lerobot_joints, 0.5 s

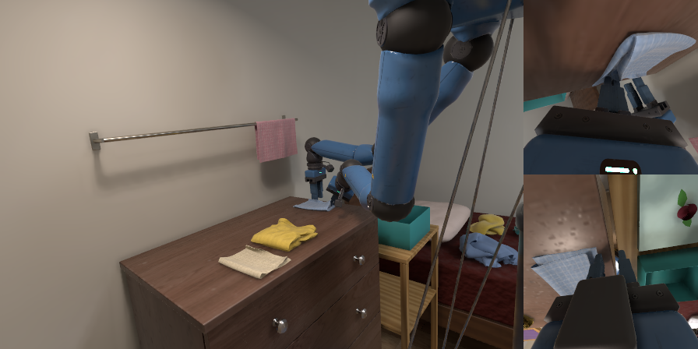R joints 3 34 66 0 -100 -4, 631 -248 208, -1 0 -100, 0 -100 0, 28. L joints -47 13 87 -10 -53 -29, 513 -198 215, 60 -43 -67, 80 33 50, 2. Torso joints 788. Base. Camera -109 801 558, 71 -69 -18, -71 -70 -10
{"right_j1.pos": 3.3, "right_j2.pos": 34.1, "right_j3.pos": 66.1, "right_j4.pos": -0.1, "right_j5.pos": -100.5, "right_j6.pos": -3.5, "right_grip.pos": 30, "left_j1.pos": -46.7, "left_j2.pos": 12.7, "left_j3.pos": 87.4, "left_j4.pos": -10.1, "left_j5.pos": -53.1, "left_j6.pos": -29.4, "left_grip.pos": 2, "t1.pos": 787.8, "forward.pos": 0.0, "left.pos": 0.0, "turn_left.pos": 0.0}

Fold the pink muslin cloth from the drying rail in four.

{"right_j1.pos": 5.1, "right_j2.pos": 31.2, "right_j3.pos": 74.5, "right_j4.pos": 0.5, "right_j5.pos": -102.4, "right_j6.pos": -5.2, "right_grip.pos": 30, "left_j1.pos": -46.5, "left_j2.pos": 12.7, "left_j3.pos": 88.5, "left_j4.pos": -9.6, "left_j5.pos": -54.1, "left_j6.pos": -30.1, "left_grip.pos": 19, "t1.pos": 787.8, "forward.pos": 0.0, "left.pos": 0.0, "turn_left.pos": 0.0}
